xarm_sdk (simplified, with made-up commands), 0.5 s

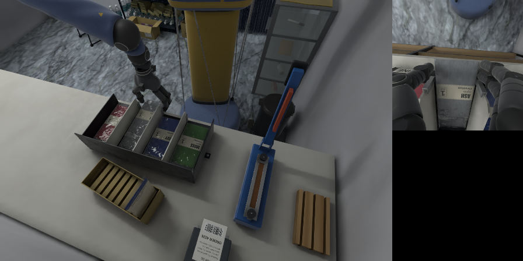R 504 -241 56, 1 -1 -100, 23 97 -1, 100, tips 0 -65 177, 15 58 178, -15 58 178. Base. Camera 1087 39 756, -53 -9 -84, -9 100 -5
arm.set_servo_cartesian([504.0, -241.1, 55.5, -179.4, 0.6, 166.7])
arm.set_gripper_position(561)
arm.move_thumb(0.0, -64.5, 176.5)
arm.move_index(15.2, 58.4, 178.0)
arm.move_middle(-15.2, 58.4, 178.2)
base.move(0.0, 0.0, 0.0)

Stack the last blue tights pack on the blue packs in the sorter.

arm.set_servo_cartesian([504.4, -241.4, 55.2, -179.4, 0.6, 166.7])
arm.set_gripper_position(638)
arm.move_thumb(0.0, -69.7, 176.6)
arm.move_index(15.2, 68.0, 178.0)
arm.move_middle(-15.2, 68.0, 178.2)
